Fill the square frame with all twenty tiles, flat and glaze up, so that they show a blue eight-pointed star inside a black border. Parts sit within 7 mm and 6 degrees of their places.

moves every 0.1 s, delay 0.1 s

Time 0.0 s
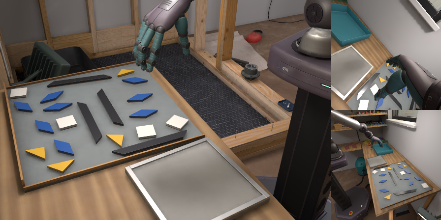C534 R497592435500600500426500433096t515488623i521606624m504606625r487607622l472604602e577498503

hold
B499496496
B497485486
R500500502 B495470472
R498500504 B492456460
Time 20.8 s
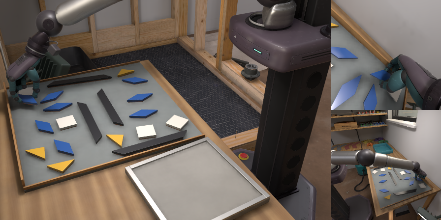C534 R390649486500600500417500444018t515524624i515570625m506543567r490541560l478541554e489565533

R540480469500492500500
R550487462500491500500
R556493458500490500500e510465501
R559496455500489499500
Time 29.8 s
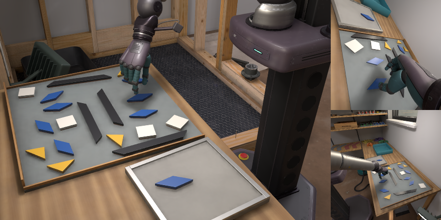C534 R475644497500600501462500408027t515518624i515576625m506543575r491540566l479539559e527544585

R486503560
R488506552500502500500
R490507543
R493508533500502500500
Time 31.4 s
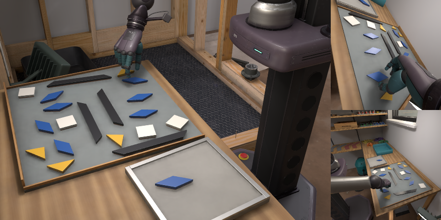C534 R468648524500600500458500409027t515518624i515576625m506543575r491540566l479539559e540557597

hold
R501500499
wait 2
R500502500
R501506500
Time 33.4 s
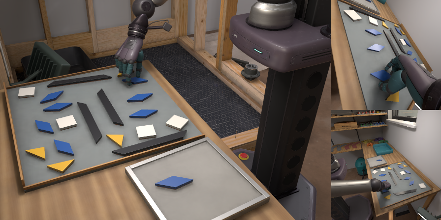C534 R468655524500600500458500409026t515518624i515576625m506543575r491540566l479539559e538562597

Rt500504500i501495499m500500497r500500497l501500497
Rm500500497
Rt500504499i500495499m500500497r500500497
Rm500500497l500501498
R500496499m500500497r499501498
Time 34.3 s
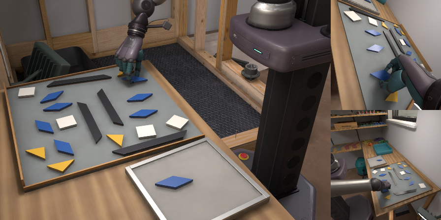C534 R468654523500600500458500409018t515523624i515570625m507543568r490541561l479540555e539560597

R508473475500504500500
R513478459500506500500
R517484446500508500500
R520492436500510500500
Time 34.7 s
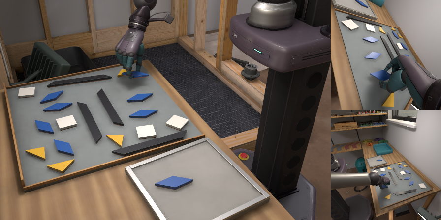C534 R470646517500600500455500411019t515524624i515570625m507544567r490541560l478540554e537551594

R521496432500510500500
R522498433499510500500t500504500i501496500
R521497436499510500500
R520497437499510501500e473444378
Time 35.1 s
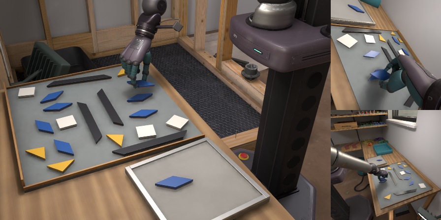C534 R476645497501600501446501416018t515524624i515570625m507544567r490541560l478540554e524529571

R519496436500510501500t500505499i500495499e484458381
R519496434500511502500e494470386
R520497431500511501500
R521498429500511501500
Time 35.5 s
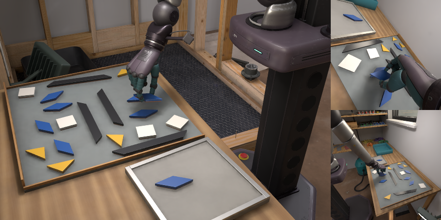C534 R483644477501600500437501422018t515524624i515570625m507544567r490541560l478540554e516513534

R522499428500511501500
R523499427500511501500
R523498427500512501500
R523498427500512501500
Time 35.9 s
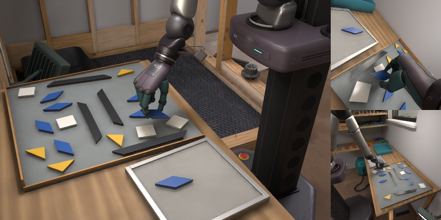C534 R489644455500600500428500431018t515524624i515570625m507544567r490541560l478540554e521510503

R524499428500511500500
R523500431500510500500
R522502435500510500500
R520503442500509500500
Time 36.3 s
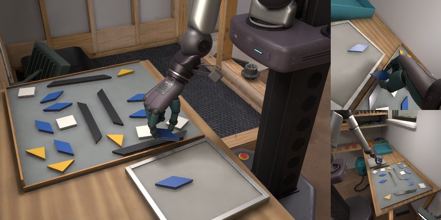C534 R495644433500600500420500440018t515524624i515570625m507544567r490541560l478540554e535510478

R518505450500508500500
R515506459499506501500
R511506469499504501500
R507506479499503501500
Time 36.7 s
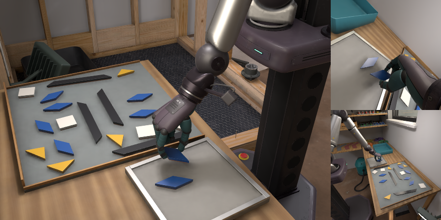C534 R501646417501600501415501448018t515524624i515570625m507544567r490541560l478540554e553516460

R504505488
R503503494
hold
R501500500
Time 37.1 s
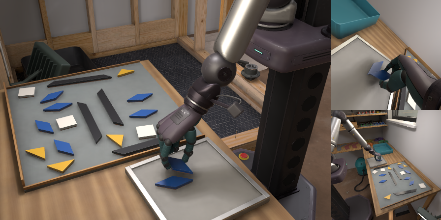C534 R503648411500600500413500450018t515524624i515570625m507544567r490541560l478540554e560520454

hold
hold
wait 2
R500499503
hold
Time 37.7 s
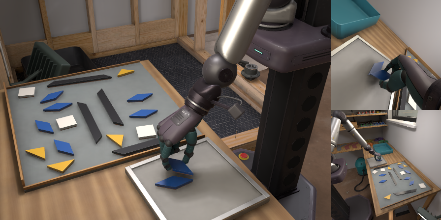C534 R503648411500600500413500450018t515524624i515570625m507544567r490541560l478540554e560520454

R500499503
hold
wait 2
R501502502500501499500
R502506502499501498500
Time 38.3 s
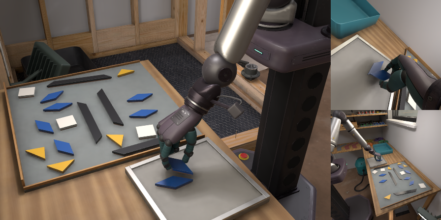C534 R503648411500600500413500450018t515524624i515570625m507544567r490541560l478540554e560520454

R502509502
R501511502
R501509501
R501507500
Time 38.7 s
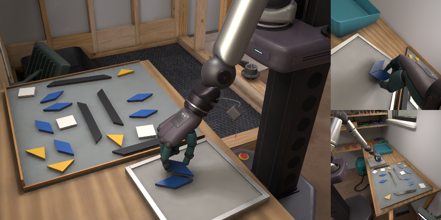C534 R503651411501600499413501451018t515524624i515570625m507544567r490541560l478540554e556521454

R502504499
R502503499
hold
hold
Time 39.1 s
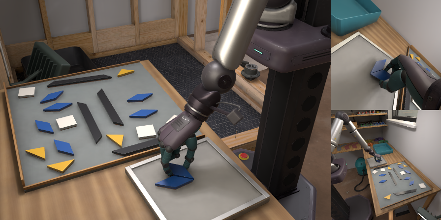C534 R503653411501600499413501451018t515524624i515570625m507544567r490541560l478540554e555522453

hold
hold
Rt500503500i501497500
Rt501500500i500499500
Rt500498500i500502500
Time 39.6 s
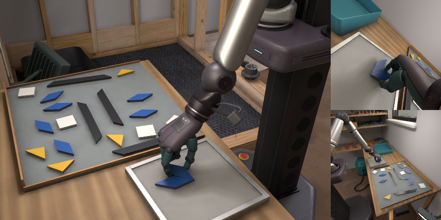C534 R504653411501600499413501451018t515524625i515570625m507544567r490541560l478540554e555522453

Rt500496500i500504500
Rt500494500i500506500m500500502r500500502l500500501
Ri500504500m500499504l500500502
Rt500497500m500499505l500500503
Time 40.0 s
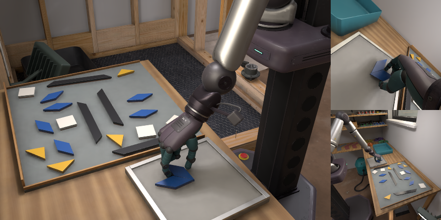C534 R504653411501600499413501451027t515518625i515576625m507544569r490541561l478540555e555522453

Rm500500504r500500502l500500502
R501498501m500500503r500500502l500500502
R501495501r500500502
R500490501r500500502
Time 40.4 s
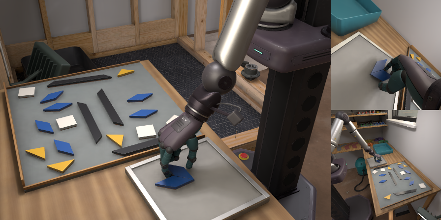C534 R504653411501600499413501451027t515517625i515576625m507543573r490541563l478540557e556522453

R498484501r500500502l501500501
R492481503
R483479507
R469481512500501500500r500499501l500499501
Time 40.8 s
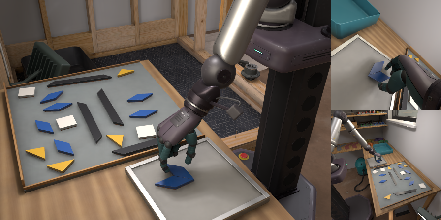C534 R502648411501600499413501451027t515517625i515576625m507543574r490541565l478540559e558519455

R455485517
R444490521500502500500
R437494523l501500500
R434497524500502501500
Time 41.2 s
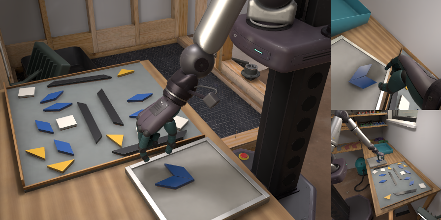C534 R489644415502600499412501452027t515517625i515576625m507543574r490540566l478539559e552518458

R432498525
R432499525500502501500
R431498525
R432499525
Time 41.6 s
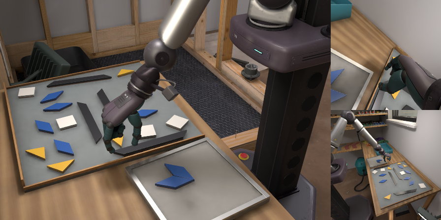C534 R468644422501600500411501454027t515517625i515576625m507543574r490540566l479539559e537520464

R432499525500502501500
R435500524
R439502522e470524507
R447504520500501501500e473525505
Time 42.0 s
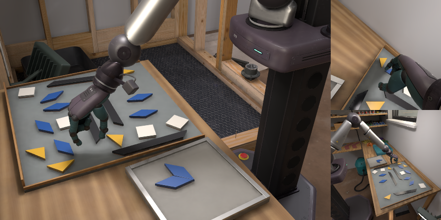C534 R444644430501600500411501455027t515517625i515576625m507543574r490540566l479539559e522527469

R455506517e476524504
R464506514500501501500e480521504
R473507510e483518504
R482506507
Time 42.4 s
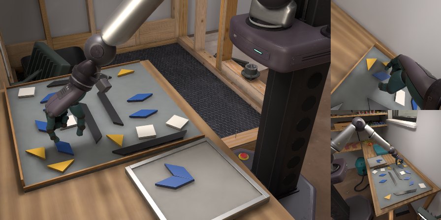C534 R431646434500600500410500456027t515517625i515576625m507543574r490540566l479539559e516534470

R489505505
R494503503
hold
hold
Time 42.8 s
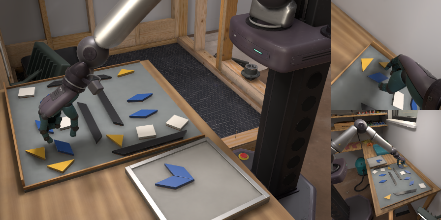C534 R428648435500600500410500456027t515517625i515576625m507543574r490540566l479539559e514536471

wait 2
R501502501
R501505501
R501510502
R500514502
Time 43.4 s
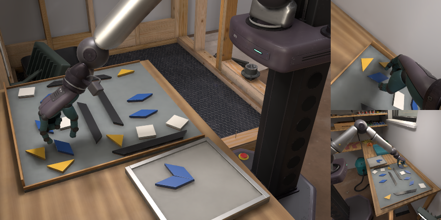C534 R428649435500600500410500456027t515517625i515576625m507543574r490540566l479539559e513537471

R500515502
R500514501
R501511501
R501508501
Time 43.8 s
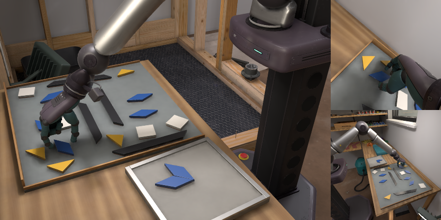C534 R428654435500600500410500456027t515517625i515576625m507543574r490540566l479539559e511540471

hold
hold
hold
hold
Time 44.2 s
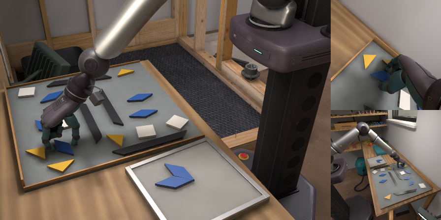C534 R428655435500600500410500456027t515517625i515576625m507543574r490540566l479539559e510541472

Rt500507500i500494500
Rt500503500i500498500
Rt500506499i500495499m500500498r500501498l500500498
Rt500506499i500495499m500500497r500500497
Rm500500497l500500497
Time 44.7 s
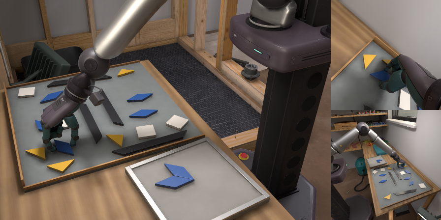C534 R428655435500600500410500456020t515522624i515571625m507543573r490540565l479539558e510541472

Rm500500497r500500497
Rm500500497l501501498
R501495501i500496500r500501498l500501498
R501491501t500504500m500501498r500501498
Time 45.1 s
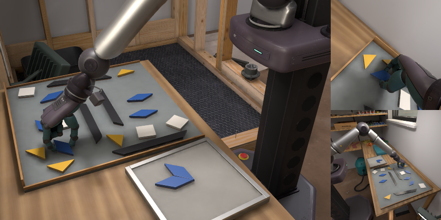C534 R428655435500600500410500456018t515523624i515570625m507543569r490540562l479540556e510541472

R502483500500501500500
R505477500t500506499i501495499r500501499
R514473497500504500500
R527474494500506500500
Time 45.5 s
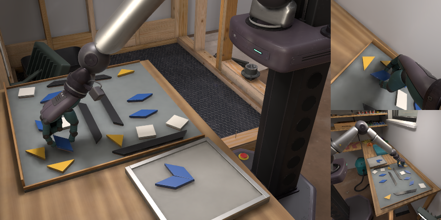C534 R430650435500600500410500457018t515524624i515570625m507544567r490541560l478540555e514537470

R543479490500510500500
R557485487500514500500
R568491485500517500500
R573495484500518500500
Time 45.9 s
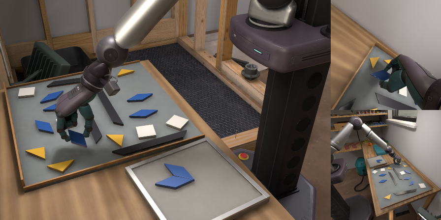C534 R445645431500600500405500469018t515524624i515570625m507544567r490541560l478540555e531530459

R575496484500519500500
R576497483500519500500
R576497483500519500500
R576497482500519501500
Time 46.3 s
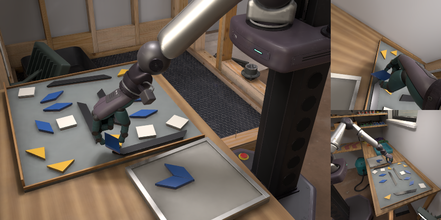C534 R466644427501600500401501486018t515524624i515570625m507544567r490541560l478540555e553533446

R576497483500519501500e614553478
R574498483500519501500e607556490
R570500484500518500500
R565503485500516500500
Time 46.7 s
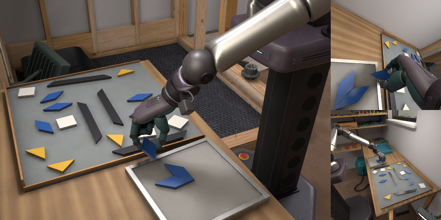C534 R489644421500600500400500507018t515524624i515570625m507544567r490541560l478540555e588547438

R556505488500514500500
R547507490500511500500
R535507493500509500500
R526507495500506500500
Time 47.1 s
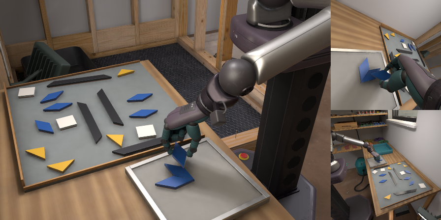C534 R507646417500600500403500522018t515524624i515570625m507544567r490541560l478540555e612560442

R516506497501504500500
R510505498
hold
hold
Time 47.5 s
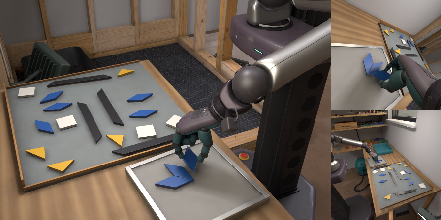C534 R511648416500600500403499526018t515524624i515570625m507544567r490541560l478540555e615563443

hold
hold
R501502501498501500500
R502506501
R502509501498501500500
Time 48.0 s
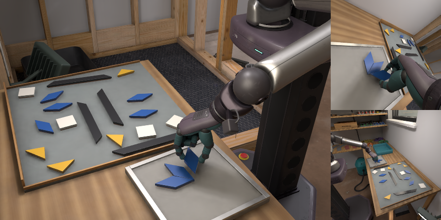C534 R512648416500600500403500526018t515524624i515570625m507544567r490541560l478540555e615563443

R501511501
R500510501499500500500
R500508500
R500505499
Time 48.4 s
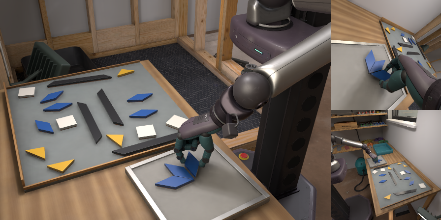C534 R512652416500600499404500527018t515524624i515570625m507544567r490541560l478540555e615565442

R500503498
hold
R499500499
hold
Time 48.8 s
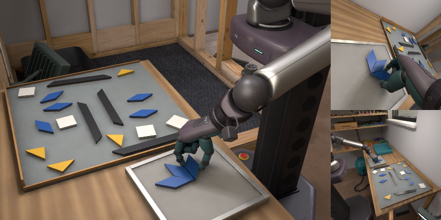C534 R512653415500600498404500527018t515524624i515570625m507544567r490541560l478540555e615566442

hold
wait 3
Rt501504499
Rt500501500i500498500
Rt500499500i500501500
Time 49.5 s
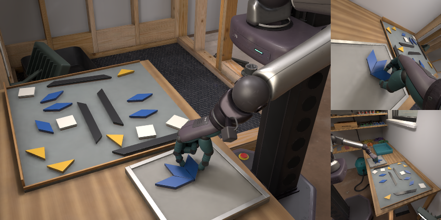C534 R512653415500600498404500527018t515524624i515570625m507544567r490541560l478540555e615566442

Rt500497500i500504500
Rt500495500i500505500
Rt500495500i500505500m500499503r500500502l500500502
Ri500503500m500499505r500500503l501499503
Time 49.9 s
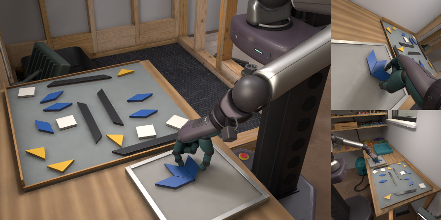C534 R512653415500600498404500527025t515519624i515575625m507544568r490541560l478540555e615566442

Rm500500505
Rm500500504r500500502l501499503
R500497501r500500502l500500502
R500493501l500500502e502502501
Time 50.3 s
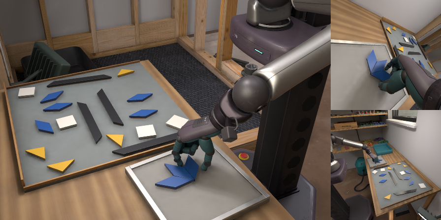C534 R512653415500600498404500527027t515518624i515576625m507543573r490541564l479539559e615566442

R499487502r500500502e503497502
R497482504r500499501
R489480510r500499501
R479479518
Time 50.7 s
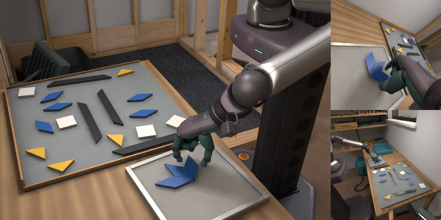C534 R511648415500600498404500527027t515518624i515576625m507543574r490541566l479539560e615563442

R465483528
R454487537
R446493544e452479487
R441496547e443480487
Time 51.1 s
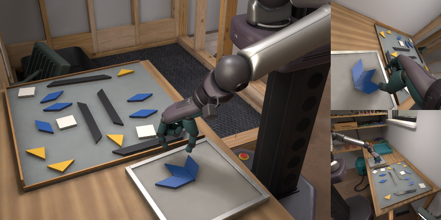C534 R498644425500600498404501527027t515518624i515576625m507543574r490540566l479539560e605556439

R439498550501501500500e437480489
R438499550e431478493
R438499550e427477498
R438499550e425478503
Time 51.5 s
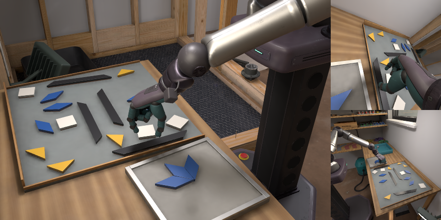C534 R481644438500600499404501527027t515518624i515576625m507543574r490540566l479539560e589551437

R439499550
R439499550
R439499550
R438498550
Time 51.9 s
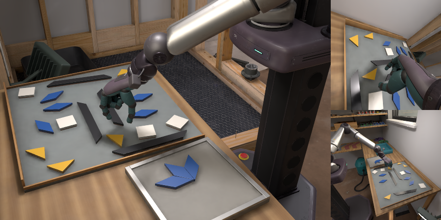C534 R462644452501600499404501527027t515518624i515576625m507543574r490540566l479539560e565544438

R438498550
R438498551
R439499551500501501500e437503530
R439499550
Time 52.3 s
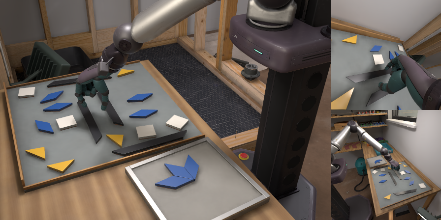C534 R440644469500600499404501528027t515518624i515576625m507543574r490540566l479539560e536539449

R440499549
R440499548
R444501546501500500500
R448503543
